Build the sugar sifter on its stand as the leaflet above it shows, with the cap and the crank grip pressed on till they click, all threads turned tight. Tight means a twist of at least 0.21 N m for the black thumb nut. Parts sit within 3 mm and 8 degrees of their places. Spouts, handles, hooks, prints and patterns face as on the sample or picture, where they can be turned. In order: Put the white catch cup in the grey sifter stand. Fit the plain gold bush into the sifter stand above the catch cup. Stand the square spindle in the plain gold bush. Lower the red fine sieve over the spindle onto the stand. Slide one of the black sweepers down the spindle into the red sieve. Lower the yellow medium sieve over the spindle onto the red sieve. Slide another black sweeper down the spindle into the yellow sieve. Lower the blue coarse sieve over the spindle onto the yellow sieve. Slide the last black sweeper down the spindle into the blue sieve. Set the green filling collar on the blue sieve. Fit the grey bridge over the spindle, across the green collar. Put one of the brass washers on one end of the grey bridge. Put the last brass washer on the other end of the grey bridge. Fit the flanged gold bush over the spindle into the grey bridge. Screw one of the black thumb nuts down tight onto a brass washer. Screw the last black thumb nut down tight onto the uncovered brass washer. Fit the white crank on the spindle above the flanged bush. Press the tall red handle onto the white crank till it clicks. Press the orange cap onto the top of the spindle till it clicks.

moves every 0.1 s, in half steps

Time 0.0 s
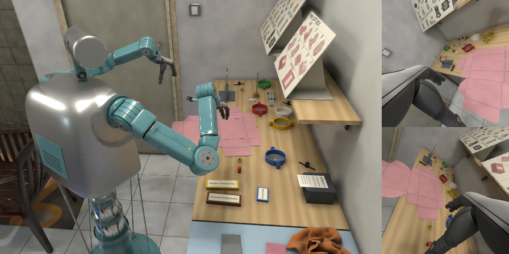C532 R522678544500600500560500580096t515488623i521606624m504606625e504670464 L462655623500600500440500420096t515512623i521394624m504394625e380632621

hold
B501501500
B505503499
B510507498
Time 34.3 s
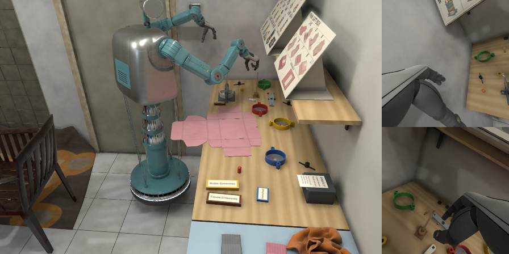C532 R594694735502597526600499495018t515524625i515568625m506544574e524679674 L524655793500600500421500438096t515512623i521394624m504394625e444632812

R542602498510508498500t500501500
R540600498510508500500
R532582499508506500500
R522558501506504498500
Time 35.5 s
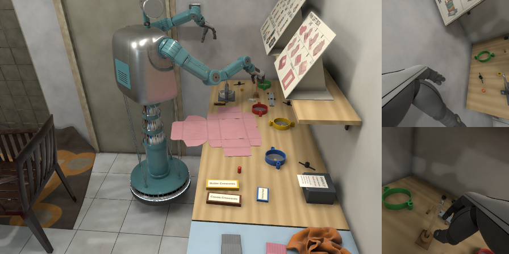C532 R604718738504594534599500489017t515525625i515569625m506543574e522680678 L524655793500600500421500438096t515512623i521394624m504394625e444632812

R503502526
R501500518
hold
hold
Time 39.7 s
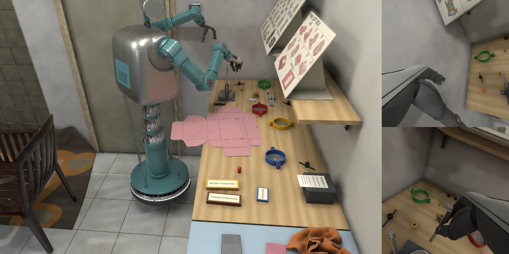C532 R565696747504594534599500487000t515534625i517552626m506544563e512690678 L524655793500600500421500438096t515512623i521394624m504394625e444632812

R411502512e489510487
R436516509t503512497i500496498e486510489
R464524504e484512493
R484524503e488510495
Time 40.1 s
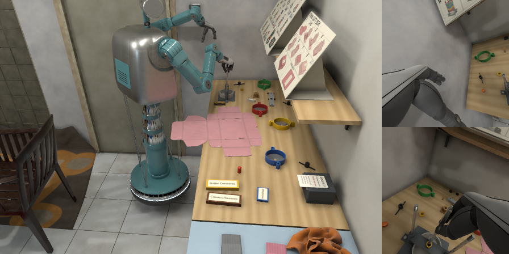C532 R553700748504594534599500487000t516534625i516552626m506544563e508692675 L524655793500600500421500438096t515512623i521394624m504394625e444632812

R498514502
R500506500
hold
hold
hold
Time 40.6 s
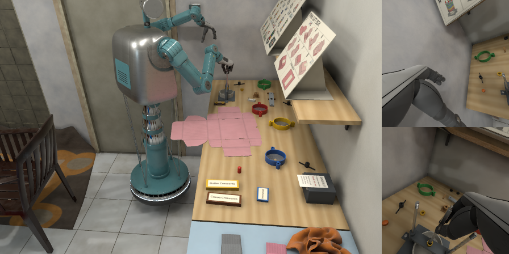C532 R553701748504594534599501488000t516534625i516552626m506544563e508693675 L524655793500600500421500438096t515512623i521394624m504394625e444632812

R500502500500502500500
R498504500
R496506502
R498508502
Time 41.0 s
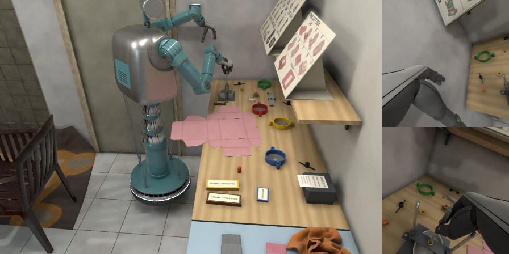C532 R553702748504594534599501487000t516534625i516552626m506544563e507694675 L524655793500600500421500438096t515512623i521394624m504394625e444632812

R498510500
R500510500
R500510500
R500512500
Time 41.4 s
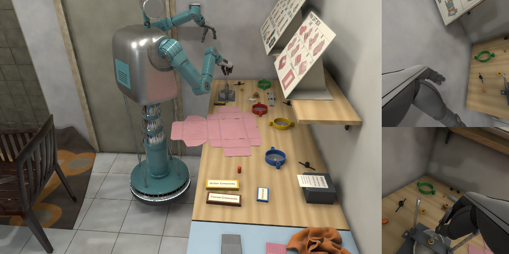C532 R552704749504594534599501487000t516534625i516552626m506544563e506694674 L524655793500600500421500438096t515512623i521394624m504394625e444632812

R500512502
R500512502i500497498
R500510502
R500508500
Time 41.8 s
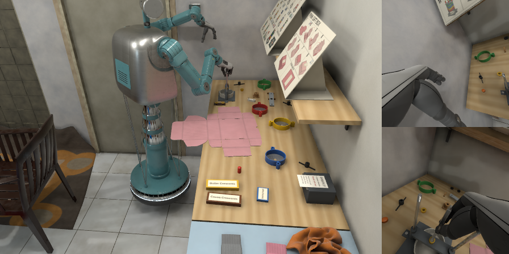C532 R553707749504594534599501487000t516534625i516552626m506544563e505695674 L524655793500600500421500438096t515512623i521394624m504394625e444632812

R500506500
hold
hold
R500502500498500500500t500506498i500498499
Rt499500500i500501500
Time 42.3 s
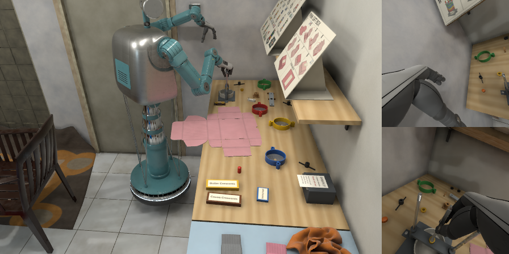C532 R553707749504594533599500487000t516534625i516552626m506544563e505695673 L524655793500600500421500438096t515512623i521394624m504394625e444632812

Rt500499500
Rt500499500i499502501
Rt500499500i499504501
Rt500499500i499505501
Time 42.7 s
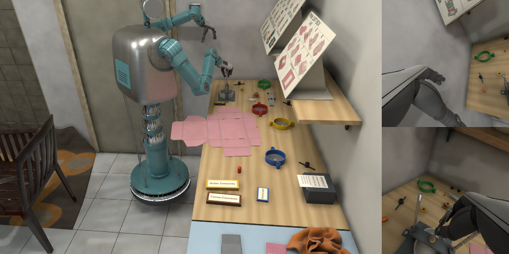C532 R553707749504594533599500487003t516531626i516555626m506544563e505695674 L524655793500600500421500438096t515512623i521394624m504394625e444632812

Rt500494499i499511500m500499504
Rt500493499i499511499m500497504
Rt499497499m500499507
Rt500501499i500504499m500500504
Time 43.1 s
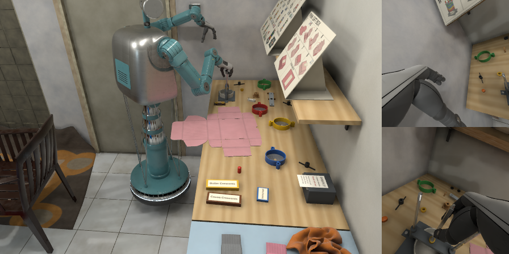C532 R553707749504594533599500487013t515526625i515565626m506542569e505695674 L524655793500600500421500438096t515512623i521394624m504394625e444632812

Rt500502500i500501500m500500504
Rm500500502
R499496488m500500502
R495492468m500501502
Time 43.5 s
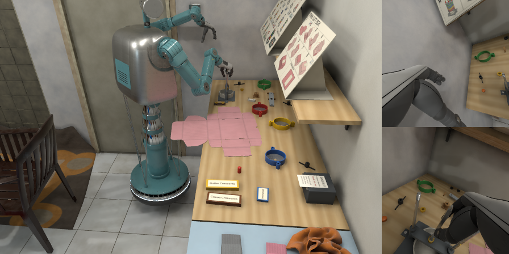C532 R552707747504594533599500487012t515528625i515566626m506542572e505695673 L524655793500600500421500438096t515512623i521394624m504394625e444632812

R494478460
R495460470m500501502
R499460486
R500478498
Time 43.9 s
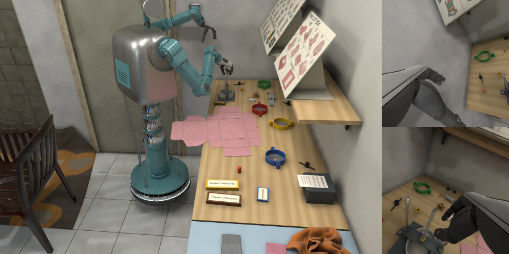C532 R552700742504594533599500487012t515528625i515566626m507543574e506695670 L524655793500600500421500438096t515512623i521394624m504394625e444632812

hold
R500500500
hold
hold
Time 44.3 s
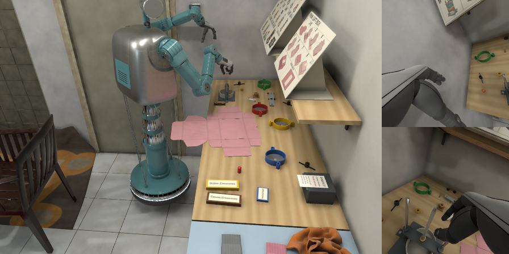C532 R552700742504594533599500487012t515528625i515566626m507544574e507695670 L524655793500600500421500438096t515512623i521394624m504394625e444632812

Rt499493501i499510500m499501504
Rt499472501i500532497m498510521
Rt498453493i503550489m497544539
Rt500448483i503546485m497576530
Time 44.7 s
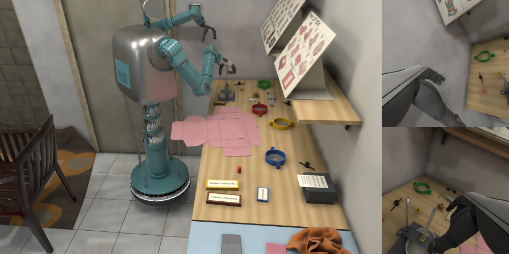C532 R552700742504594533599500487081t514492623i516606620m503569609e507695670 L524655793500600500421500438096t515512623i521394624m504394625e444632812

Rt499463482i506533484m499573510
Rt500481487m502544494
Rt501493493m502517493
hold
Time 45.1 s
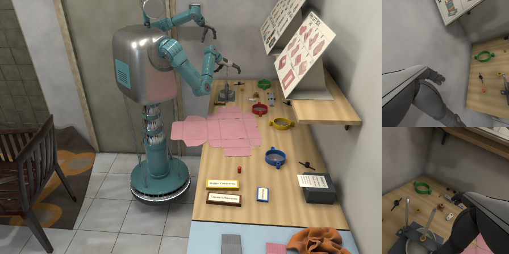C532 R552700742504594533599500487096t515464607i521630607m504629609e507695670 L524655793500600500421500438096t515512623i521394624m504394625e444632812

R500500498t501503503i500496503m500498502
R503502484t500510509i500491508m500491508
R508508464t500512510i500488510m500489510e502502462
R519514437t500511507i500487509m500488509e501502434
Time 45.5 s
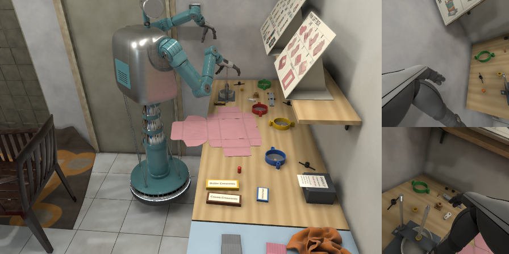C532 R553701737504594533599500487096t515474616i521620616m504620617e507695667 L524655793500600500421500438096t515512623i521394624m504394625e444632812

R532516415t500507504i500493505m500494504
R544520404t500504502i500494504m500494504
R556524406t500503501i500497502
R568532415500498498500t500501501i500497501m500499500
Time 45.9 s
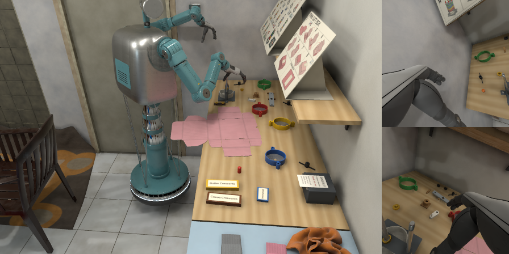C532 R563705718504594533599500487096t515481619i521612621m504613622e506694649 L524655793500600500421500438096t515512623i521394624m504394625e444632812

R578540423t500498498i500496501m500497500
R581548432t500495497i501500500m500499500
R583550436t500501500i500501499m500501500e510482460
R585552436t500503501i500499500m499500500
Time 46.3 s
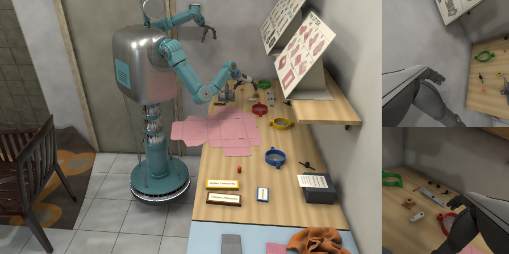C532 R580715704504594533599500488096t515479618i521611621m504613622e507691638 L524656793500600500421500438096t515512623i521394624m504394625e444632812

R585552436t500507503i499496501m500498500
R581550440500500496500
R575546443i500498501
R558536457t500503501i500499501m500499501
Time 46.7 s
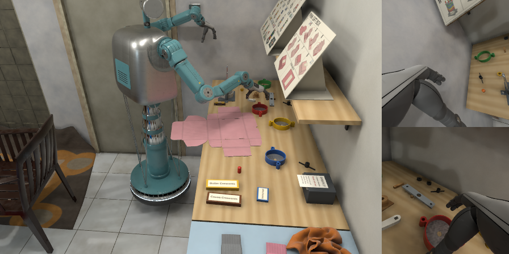C532 R597726692505594533599499488096t515485620i521607622m504611622e510688635 L524655793500600500421500438096t515512623i521394624m504394625e444632812

R537524472t500498499i500505498m500502500
R517512487t500496499i500504499m500502500
R504504496
hold
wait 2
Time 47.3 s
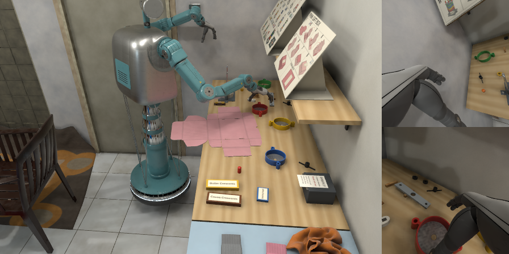C532 R601728689506594533599498488096t515481620i521612621m504612622e512687636 L524655793500600500421500438096t515512623i521394624m504394625e444632812

hold
hold
R500500502
hold
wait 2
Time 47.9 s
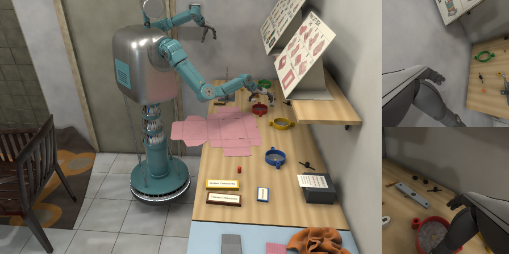C532 R600728689506594533599498488096t515481620i521611621m504612622e512687636 L524655793500600500421500438096t515512623i521394624m504394625e444632812

R500518500498500500500
R502536500
R502548500
R500550500
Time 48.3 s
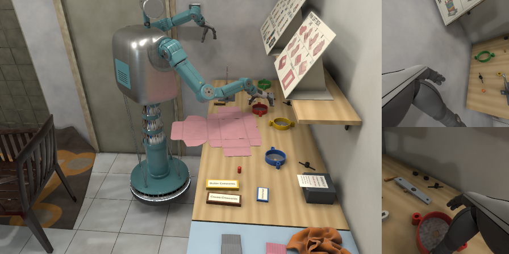C532 R601735689506594532599498488096t515481620i521611621m504612622e511688638 L524655793500600500421500438096t515512623i521394624m504394625e444632812

R500544500
R500532500
R500516500
hold
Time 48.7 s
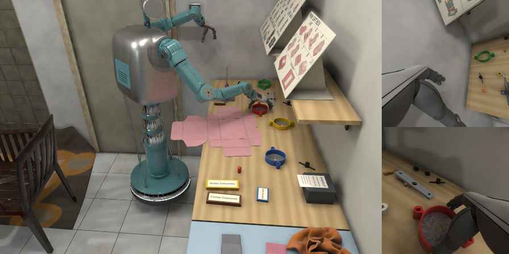C532 R601741689506594533599498488096t515481620i521611621m504612622e510689640 L524655793500600500421500438096t515512623i521394624m504394625e444632812

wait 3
Rt500503502i500497502m500498502
Rt500505503i500494503m500495503
Rt500506503i500493503m500495503
Rt500506503i500494503m500494502
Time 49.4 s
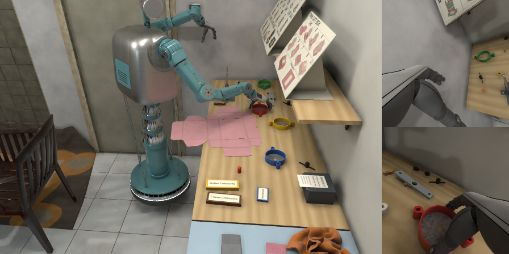C532 R601741689506594532599498488096t515485622i521606624m504608625e510689640 L524655793500600500421500438096t515512623i521394624m504394625e444632812

Rt500506502m500494500
Rt500501500i500501499m500495500
Rm500495500
Rm500494500
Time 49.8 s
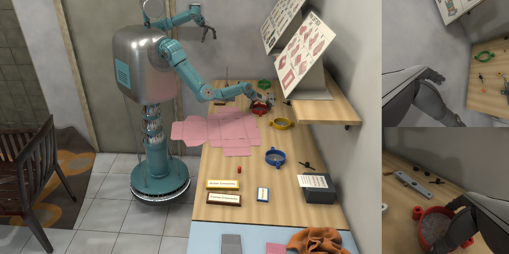C532 R601741689506594532599498488096t515487623i521604625m504602625e510689640 L524655793500600500421500438096t515512623i521394624m504394625e444632812

Ri500501500m500499500
Rt500507502i500497501m500499500
Rt501514504i500493502m500498501
Rt500518504i500489503m500495501
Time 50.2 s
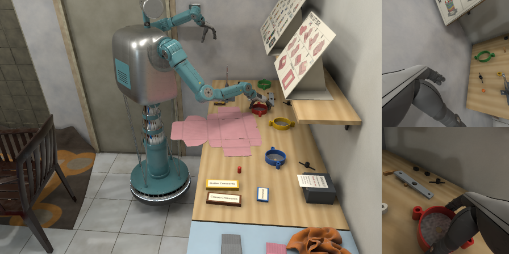C532 R601741689506594532599498488096t515488623i521603625m504601625e510689640 L524655793500600500421500438096t515512623i521394624m504394625e444632812

Rt500516504m500494501
Rt500518504i499486502m500489500
Rm500490500
Rm500491500
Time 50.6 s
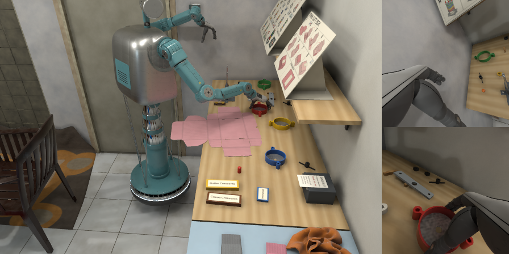C532 R601741689506594532599498488096t515488623i521601625m504600625e510689640 L524655793500600500421500438096t515512623i521394624m504394625e444632812

Ri500489502
hold
Re507488488
Re517474475
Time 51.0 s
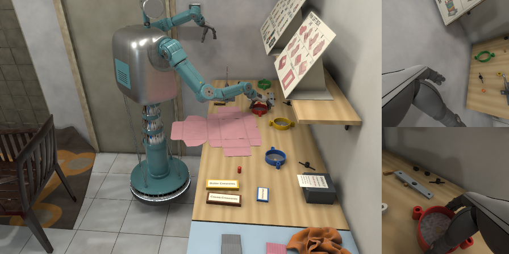C532 R601741689505594532599498488096t515488623i521601625m504600625e511688639 L524655793500600500421500438096t515512623i521394624m504394625e444632812

Re526466467
Re527464469
Re527462473
Re527460479
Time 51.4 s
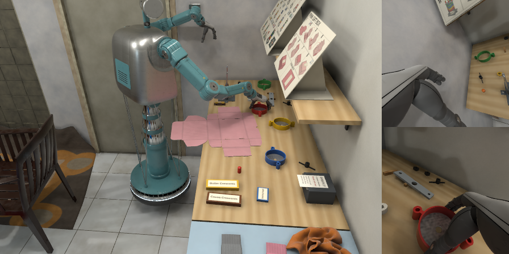C532 R601741689505595532599498488096t516488623i521601625m504600625e517681633 L524655793500600500421500438096t515512623i521394624m504394625e444632812

Rt498520504e527460483
Re525462487
Re525464489
Re524464493
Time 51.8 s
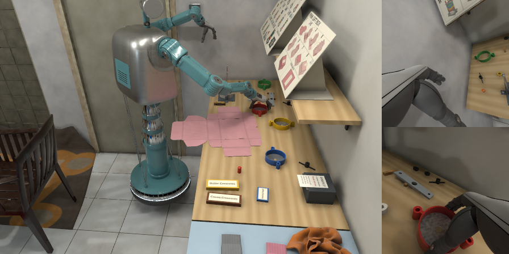C532 R601741689506594532599498488096t515488623i521601625m504600625e522672630 L524656793500600500421500438096t515512623i521394624m504394625e444632812

Re522466495
hold
hold
hold
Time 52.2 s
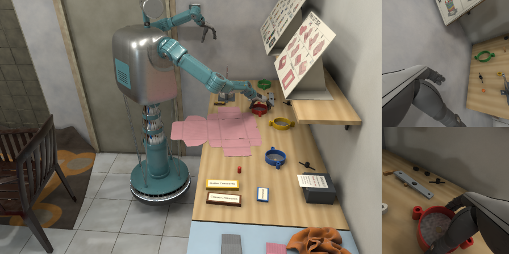C532 R601741689505594532599498488096t515488623i521601625m504600625e525668629 L524655793500600500421500438096t515512623i521394624m504394625e444632812

R500484500
R498462504
R491432516
R479410527
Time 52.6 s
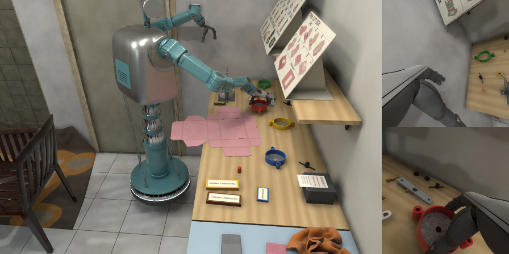C532 R599731691506594532599498488096t514488623i521601625m504600625e525665627 L524655793500600500421500438096t515512623i521394624m504394625e444632812

R468400541e511458480
R464400548
R460402550
R460402552
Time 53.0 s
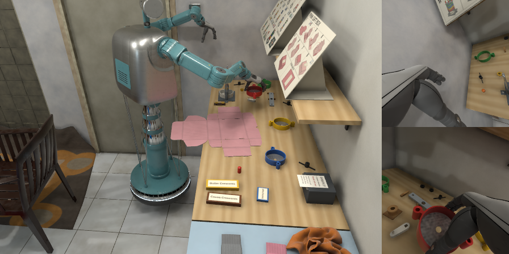C532 R591710701506594532599498488096t514488623i521601625m504600625e528658624 L524655793500600500421500438096t515512623i521394624m504394625e444632812

R460402552
R458404554t501519504i499489502m501491500
R455410560
R449420566
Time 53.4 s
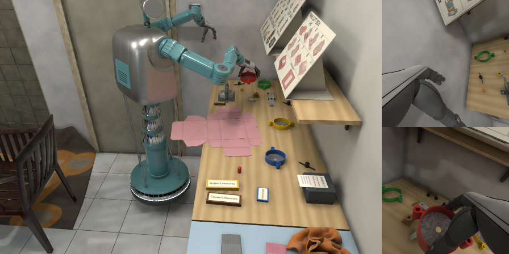C532 R582691712506594532599498488096t515488623i521601625m505600625e531656629 L524655793500600500421500438096t515512623i521394624m504394625e444632812

R445432574e527504563
R440442579e527504575
R434456585
R432468589
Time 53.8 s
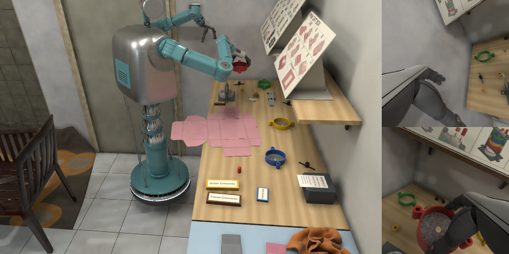C532 R568680729506594532599498488096t515488623i521601625m505600625e536657644 L524655793500600500421500438096t515512623i521394624m504394625e444632812

R430480591
R430488589
R440502577e500508584
R453514558
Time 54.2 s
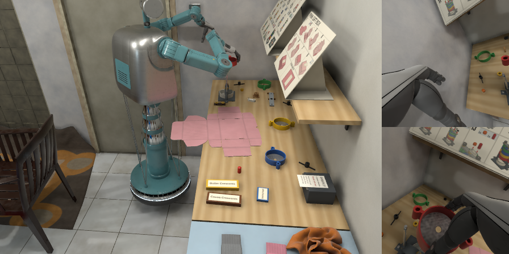C532 R555678746506594532599498488096t515488623i521601625m505600625e537660665 L524656793500600500421500438096t515512623i521394624m504394625e444632812

R474522533
R489524514
R498516502
hold
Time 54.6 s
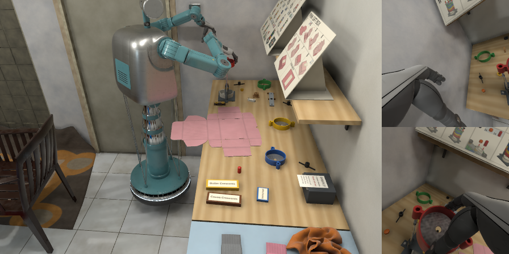C532 R552682749506594532599498488096t515488623i521601625m505600625e536663669 L524655793500600500421500438096t515512623i521394624m504394625e444632812

R500500500
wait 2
R500502500498498502500
R502504500494498504500
R502506500492498504500
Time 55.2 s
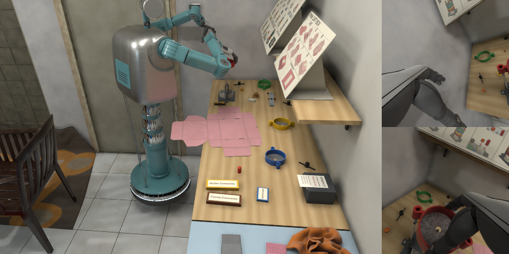C532 R553682749504595531599499489096t515488623i521601625m505600625e536662669 L524655793500600500421500438096t515512623i521394624m504394625e444632812

R502508500
R500510500
R500512500
R500512500
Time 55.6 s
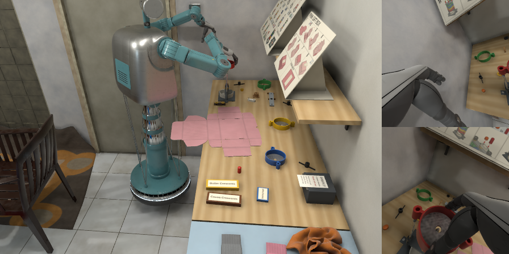C532 R553685749503596528599500489096t515488623i521601625m505600625e535663669 L524655793500600500421500438096t515512623i521394624m504394625e444632812

R500510500
R500508500
R500510500
R500510500
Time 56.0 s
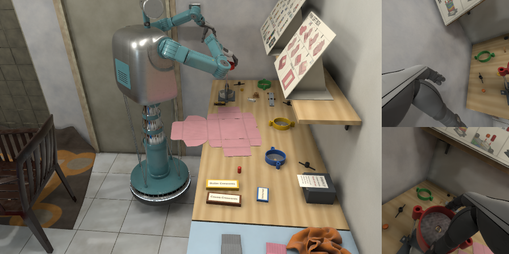C532 R553687749503596529599500489096t515488623i521601625m505600625e535664669 L524655793500600500421500438096t515512623i521394624m504394625e444632812

R500510500
hold
hold
R500500498
